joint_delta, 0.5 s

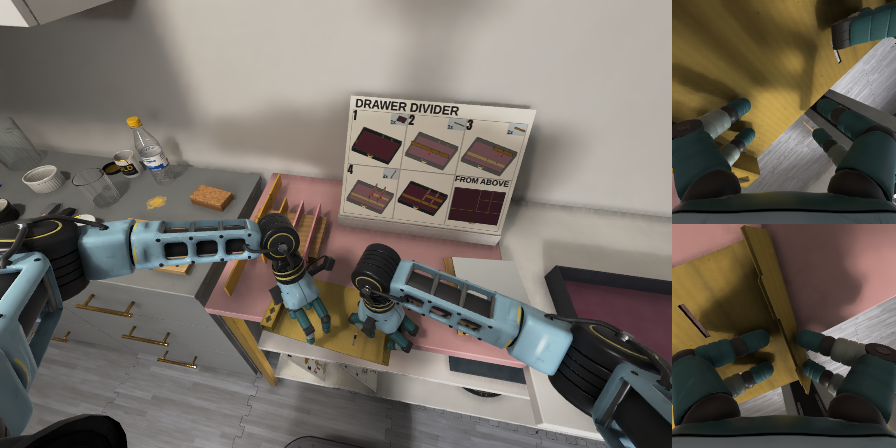R joints 50 17 -80 93 -127 100 7, 370 -49 0, -9 -18 -98, -40 -90 20, 22, tips 19 -20 108, 19 18 108, -19 26 111, -19 -19 108. L joints 66 46 -93 105 -90 70 -80, 360 110 27, -26 -26 -93, -67 -65 37, 65, tips 19 40 125, 19 -41 125, -19 -41 125, -19 41 125. Torso joints 741. Base. Head 10 49. Camera 126 12 619, 65 11 -75, 17 -99 0

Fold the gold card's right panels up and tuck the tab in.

R464663520647495312349505t500498501i500503501m500492497r500497501 L487497501477516491471512i500488500m500485501r500500500 T499 B500500500
